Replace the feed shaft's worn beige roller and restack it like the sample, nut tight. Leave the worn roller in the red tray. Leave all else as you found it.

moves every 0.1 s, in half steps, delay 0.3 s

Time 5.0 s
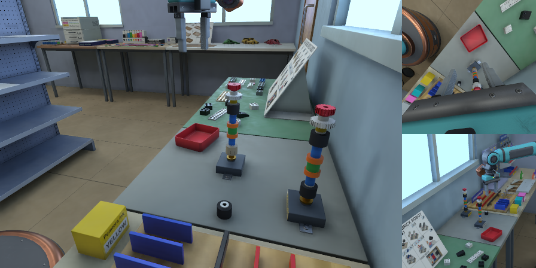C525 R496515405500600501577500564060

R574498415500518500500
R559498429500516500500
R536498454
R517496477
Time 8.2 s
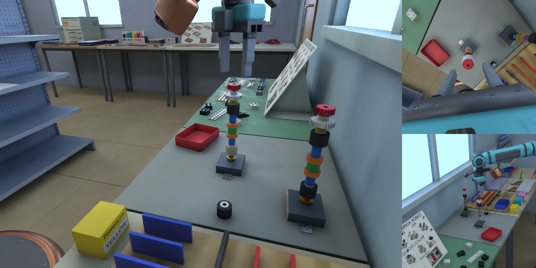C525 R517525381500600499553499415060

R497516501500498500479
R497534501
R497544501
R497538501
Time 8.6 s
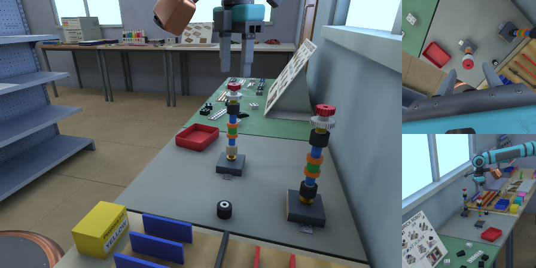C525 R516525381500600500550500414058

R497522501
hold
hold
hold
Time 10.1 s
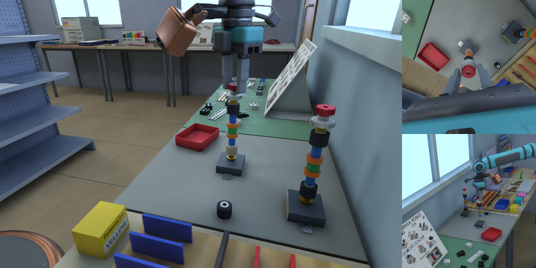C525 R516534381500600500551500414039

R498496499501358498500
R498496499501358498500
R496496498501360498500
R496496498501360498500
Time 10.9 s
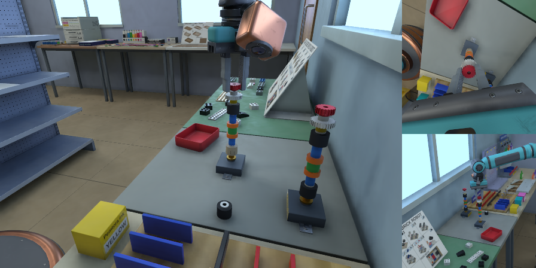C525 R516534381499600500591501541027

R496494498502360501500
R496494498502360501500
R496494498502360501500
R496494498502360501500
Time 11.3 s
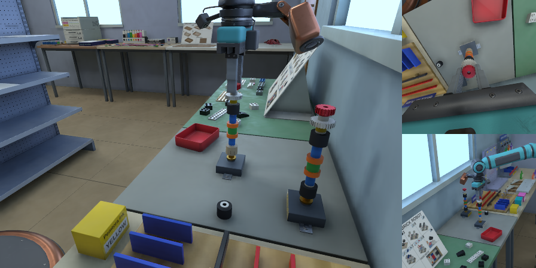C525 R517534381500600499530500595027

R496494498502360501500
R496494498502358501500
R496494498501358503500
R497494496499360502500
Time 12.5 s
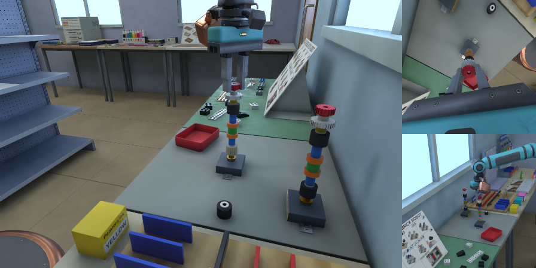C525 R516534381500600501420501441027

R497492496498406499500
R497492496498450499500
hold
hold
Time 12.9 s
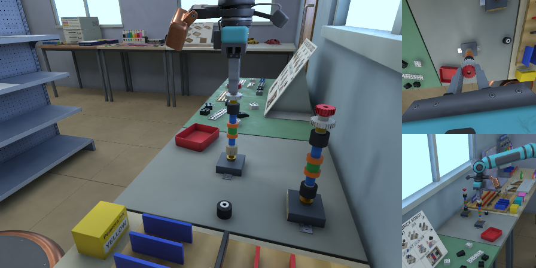C525 R516534381500600501490501401027

hold
R499492497498548499510
R499492497498594499500
R499492497498632499500
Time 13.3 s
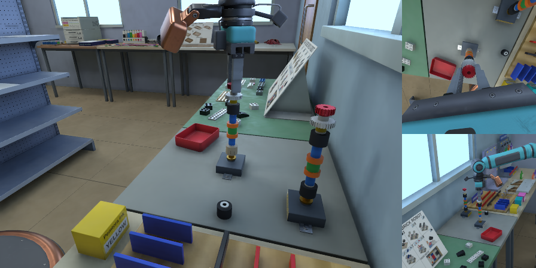C525 R516534381500600501512501401027

R498498499500640500500
R498500499500642500500
R496498498500642500500
R496498498500642500500
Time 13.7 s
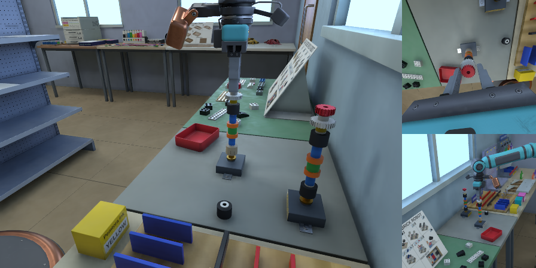C525 R516533381500600500470500405037

R496496500501640498500
R498498499501640498500
R498498499501640498500
R498498499500640500500
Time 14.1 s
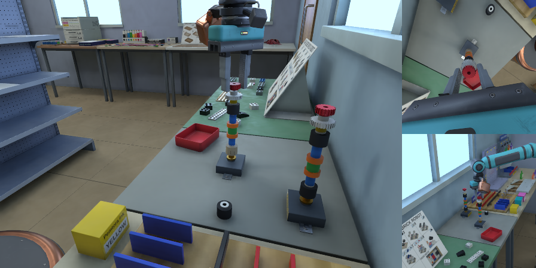C525 R516534381499600500409499459037

R498498499500640500500
R496496498500640500500
R496498498498640499500
R496496498498640499500
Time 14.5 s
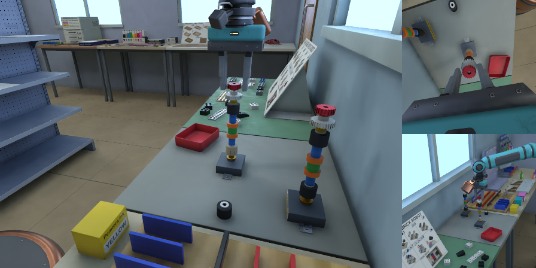C525 R516534381500600500408500540037

R498498499498640499500
R498498499498642499500
R498498499500642500500
R497498501500640500500
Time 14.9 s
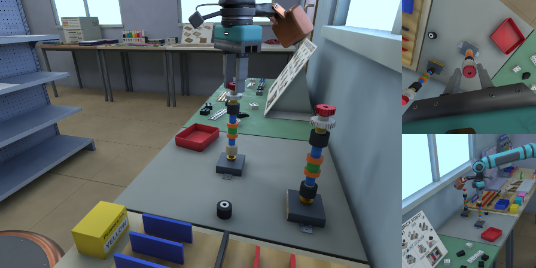C525 R516534381499600500468500595037

R498496499500640500500
R498496499498640499500
R498498499498640499500
R498498499500640500500
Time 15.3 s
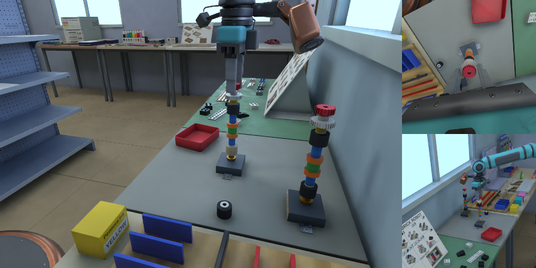C525 R516534381500600501550500587037

R496498498500640500500
R496498498500642500500
R496498498499640502500
R498498499502640501500
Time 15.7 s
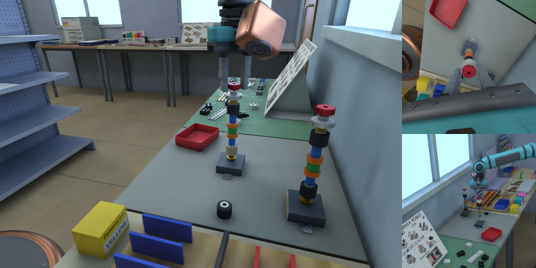C525 R516534381500600500598500522037

R498496499502632501500
R498496499500594500500
R498496499500550500500
R498498499
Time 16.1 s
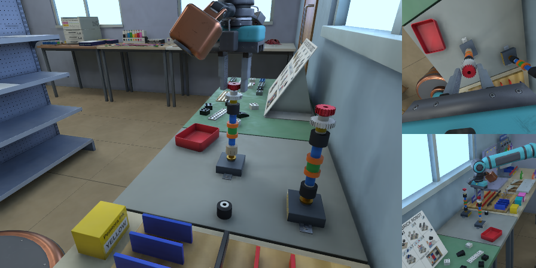C525 R516534381500600500587500451037

hold
hold
R498496499500452500487
R498496499500406500500
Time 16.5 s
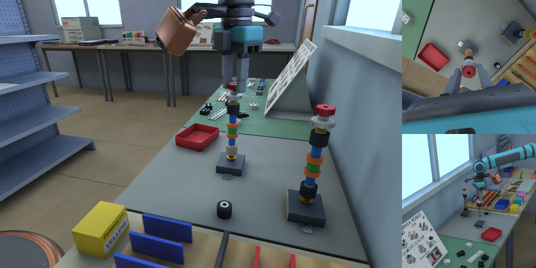C525 R516534381500600500550500414037

R498496499500368500500
R498496499500360500500
R498496499500360500500
R498496499500360500496
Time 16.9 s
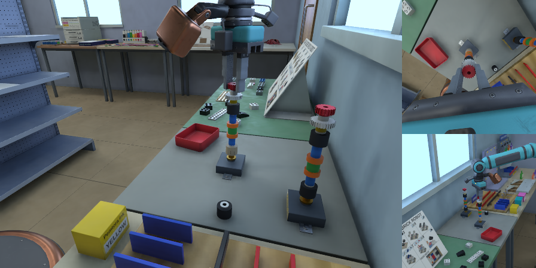C525 R516534381500600500568500427028

R496496498500360500500
R496496498500358500500
R496496498500358500500
R496496498500360500500
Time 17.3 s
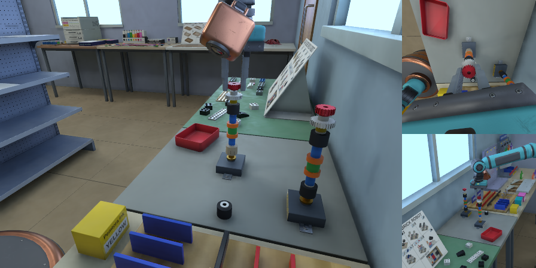C525 R516534381500600500600500490028

R496494498500360500500
R496494498500360500500
R496494498498358499500
R496494498498360499500
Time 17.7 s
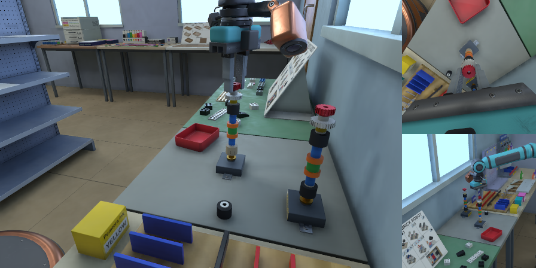C525 R517534381500600500566500575028

R496494498498360499500
R496494498500360500500
R496494498500360500500
R496494498500360500500
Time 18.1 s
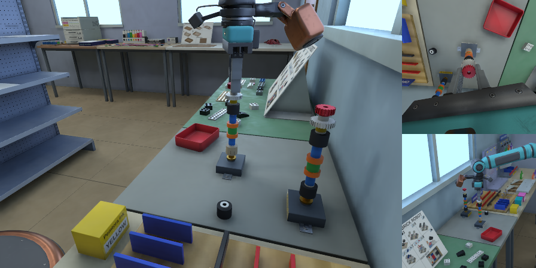C525 R517534381500600500488500599028

R497494496500360500500
R497494496500358500500
R497494496501358498500
R497494496501358498500
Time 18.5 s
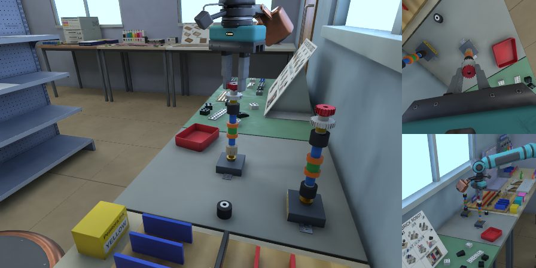C525 R516534381500600500419500558028

R497492496501360498500
R497492496500360500500
R497492496500360500500
R497492496500360500500
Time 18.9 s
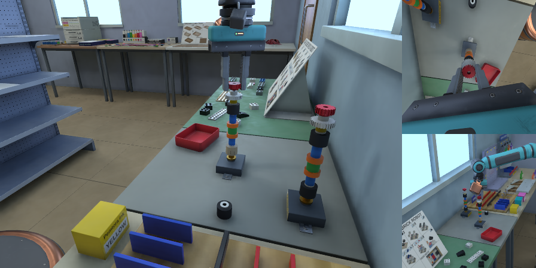C525 R516534381500600500402500478028

R497492496500360500500
R499492497500368500500
R499492497500406500500
R499492497500450500500
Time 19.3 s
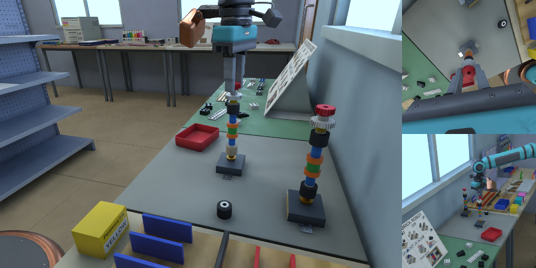C525 R516534381500600500451500413028

hold
hold
hold
R499492497502548501510
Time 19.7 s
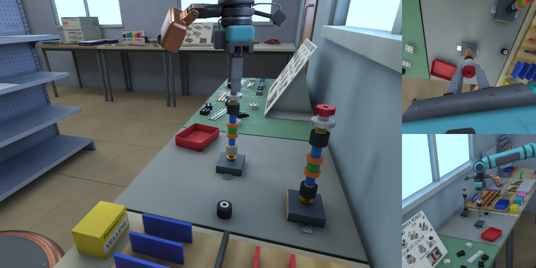C525 R516534381500600500510500401028

R499492497500594500500
R498494499500632500500
R497498501500640500500
R496498500501642498500
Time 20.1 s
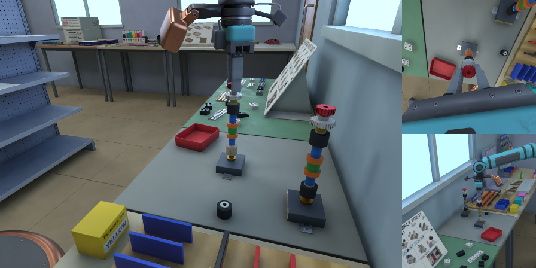C525 R516534381500600500508500400032

R496498498501642498500
R496496498501642498500
R498498499501640498500
R498498499501640498500
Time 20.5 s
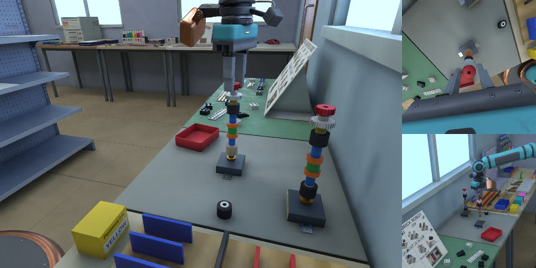C525 R517533381500600499434499425038

R496498498501640498500
R496498498501640498500
R496496498500640500500
R498496499500640500500
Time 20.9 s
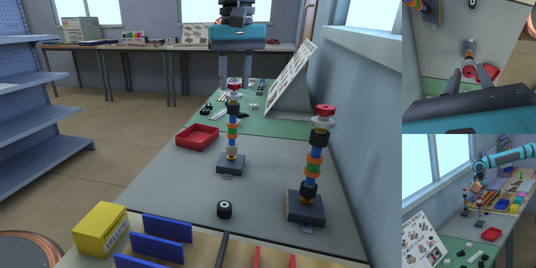C525 R516533381500600500400500499038

R498498499500640500500
R498498499501640498500
R498498499498642499500
R498496499498642499500
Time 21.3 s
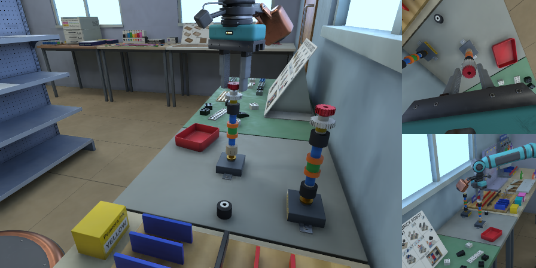C525 R516533381500600500425500566038

R498498499500640500500
R498498499500640500500
R496498498500640500500
R498498499500640500500
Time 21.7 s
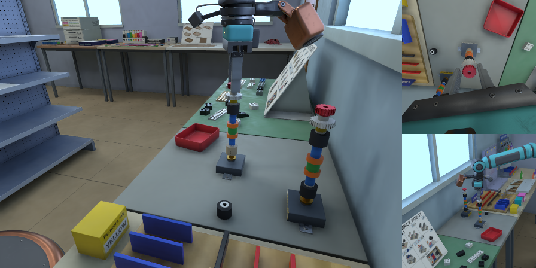C525 R516533381500600500510500600038

R498498499498640499500
R498496499500640500500
R496496498499640502500
R496496498500642500500
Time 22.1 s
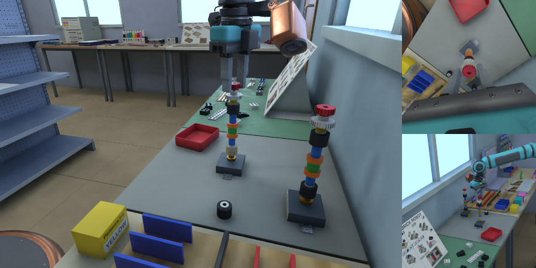C525 R516534381500600501580500559038

R498498499499642502500
R498498499500640500500
R498498499502632501500
R498498499502594501500
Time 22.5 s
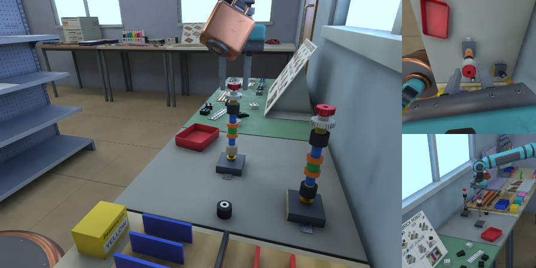C525 R516534381500600500600500491038

hold
R498498499500514500500
hold
hold
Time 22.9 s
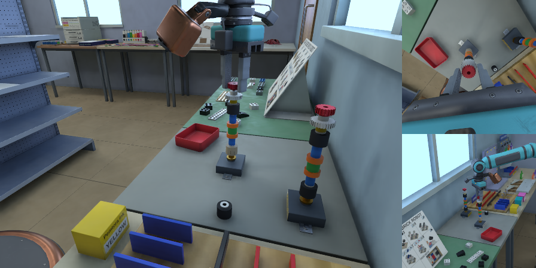C525 R516534381500600500556500417038

R496496498500454500487
R496496498500406500500
R498496499500368500500
R498496499500360500500
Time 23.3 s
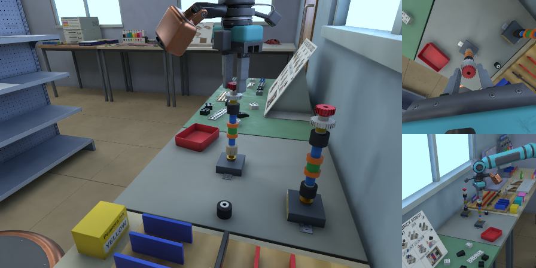C525 R516534381500600500551500414038

R498496499500360500500
R498496499500360500496
R496496498500360500500
R496494498500358500500
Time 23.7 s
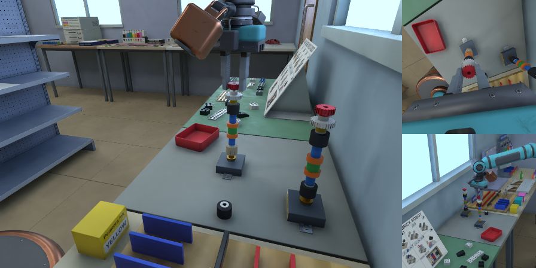C525 R516534381500600500592500460028

R496494498500358500500
R496494498500358500500
R496494498500360500500
R496494498500360500500
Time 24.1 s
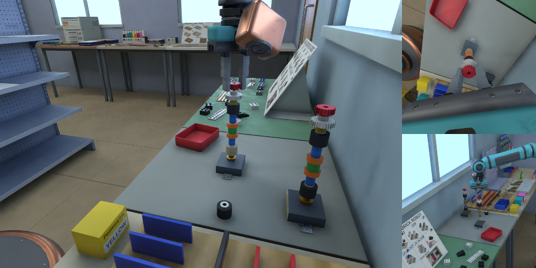C525 R516534381500600500591500541028

R496494498500360500500
R496494498500360500500
R496494498500360500500
R496494498500360500500
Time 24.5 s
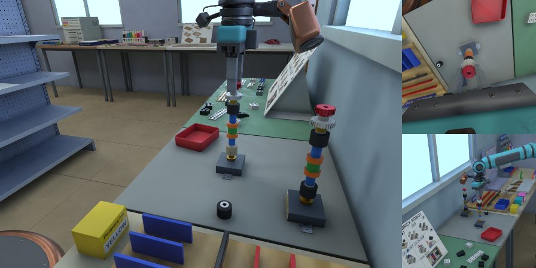C525 R517534381500600500530500595028

R496494498500360500500
R496494498500360500500
R496492498500358500500
R497492496500358500500
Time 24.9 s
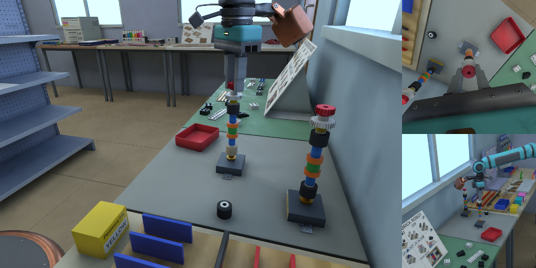C525 R517534381500600500449500586028

R497492496500360500500
R497492496500360500500
R497492496500360500500
R497492496500360500500
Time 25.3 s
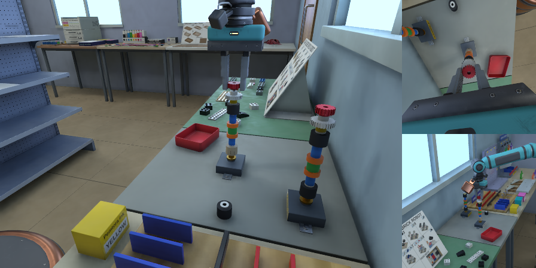C525 R516534381500600500402500519028

R497492496500360500500
R497492496500360500500
R497492496500358500500
R497492496500366500500
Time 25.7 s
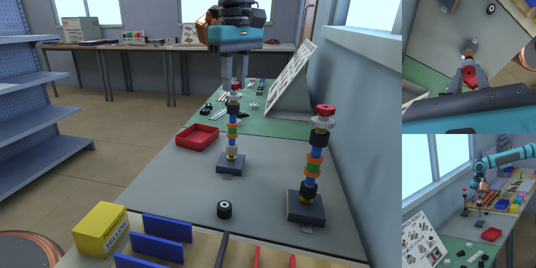C525 R516534381500600500420500440028

R499492497500406500500
R498492499500452500500
hold
hold
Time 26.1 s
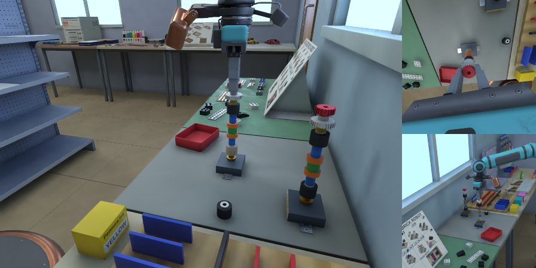C525 R516534381500600500490500400028

hold
R497492496500546500510
R497492496500594500500
R497492496500632500500
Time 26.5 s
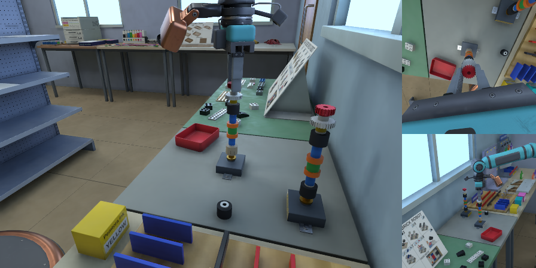C525 R516534381500600500511500401028

R498498499500640500500
R498498499500640500500
R498498499501640498500
R498498499501640498500
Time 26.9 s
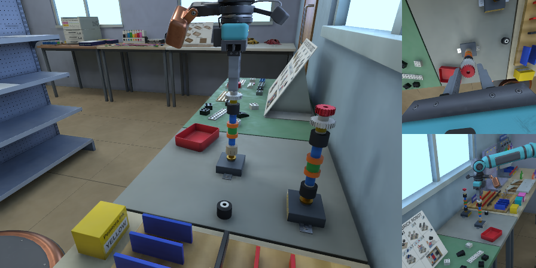C525 R516533381500600500480500402038

R498498499501640498500
R496498498501640498500
R496498498501642498500
R496496500501642498500
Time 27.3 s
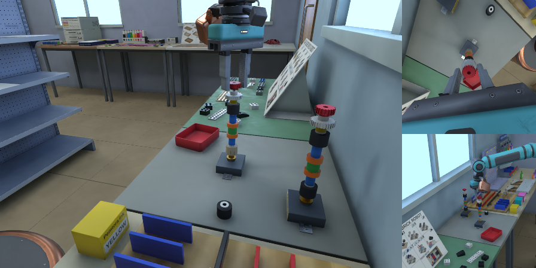C525 R516533381500600500409500458038

R497496501500642500500
R498498499500640500500
R498498499500640500500
R498498499500640500500
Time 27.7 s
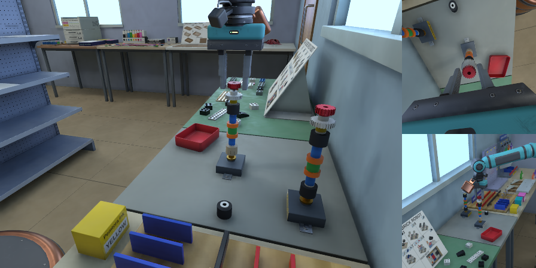C525 R516533381500600500408500540038

R496496498498640499500
R498498499498640499500
R498498499498640499500
R498498499500640500500
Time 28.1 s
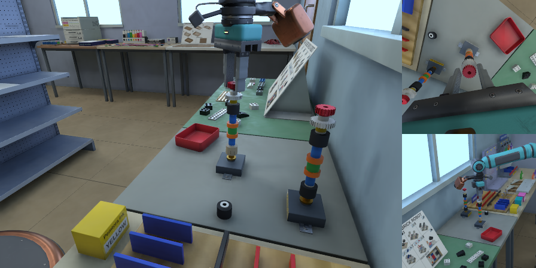C525 R516533381499600500468500595038

R498498499500640500500
R496498498500640500500
R496498498498640499500
R496496498500642500500
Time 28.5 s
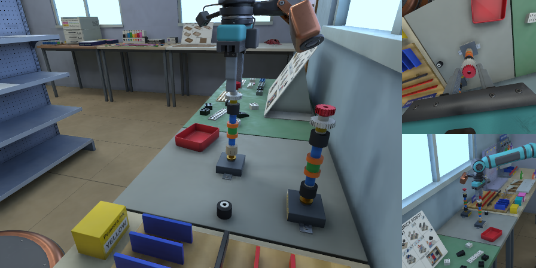C525 R516533381500600500549500587038

R498496499500642500500
R498496499500640500500
R498498499499640502500
R498498499499640502500
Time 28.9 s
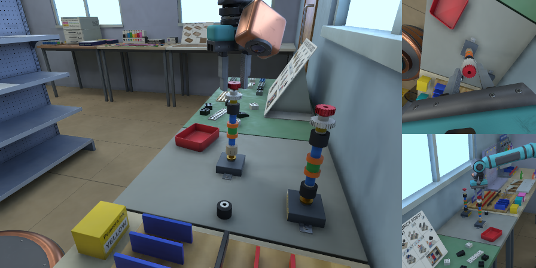C525 R516533381500600500598500522038

R498498499502634501500
R498498499500594500500
hold
R498498499500514500500
